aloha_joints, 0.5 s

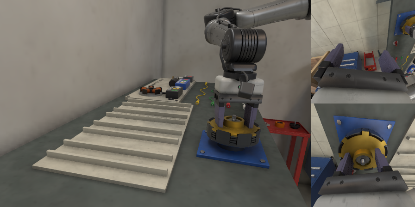R joints 62 60 -77 99 74 -80 1, 500 -364 72, 0 0 -100, 61 -79 0, 58. L joints 98 10 -82 98 100 -98 89, 446 -50 341, 0 0 -100, 0 -100 0, 94. Torso joints 306. Base. Camera 1004 -195 249, -75 -61 -27, -64 77 2
[1.716, 0.179, -1.429, 1.709, 1.737, -1.715, 1.554, 1.00, 1.074, 1.043, -1.346, 1.730, 1.291, -1.401, 0.026, 0.62, 0.306, 0.000, 0.000, 0.000]

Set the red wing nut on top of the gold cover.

[1.716, 0.178, -1.429, 1.709, 1.738, -1.715, 1.555, 1.00, 1.101, 1.073, -1.324, 1.784, 1.320, -1.449, 0.046, 0.62, 0.306, 0.000, 0.000, 0.000]
